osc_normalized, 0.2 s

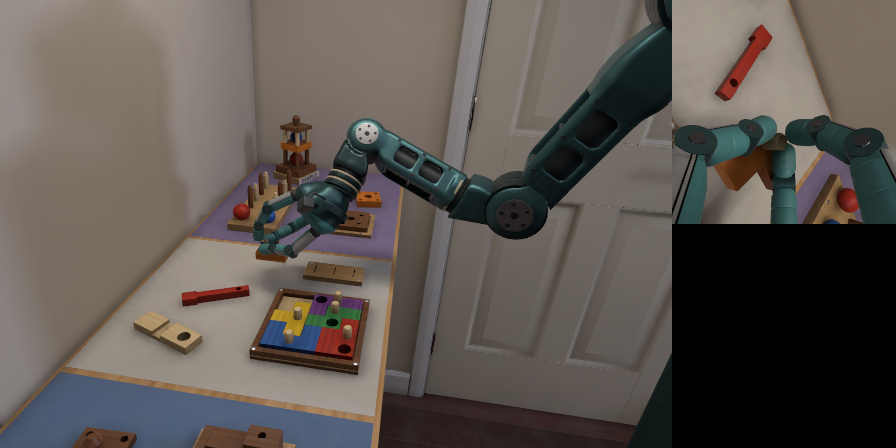R 447 411 85, 43 70 -57, 89 -21 42, 10, tips 0 -16 152, 9 5 150, -13 7 152. Base. Camera -198 695 477, 74 -49 -45, -54 -84 4

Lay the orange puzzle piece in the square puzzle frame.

[-0.080, -0.001, 0.005, 0.002, 0.004, -0.389, 1.00, 0.000, 0.000, 0.000, 0.000, 0.000, 0.000, 0.000, 0.000, 0.000, 0.000, 0.000, 0.000]
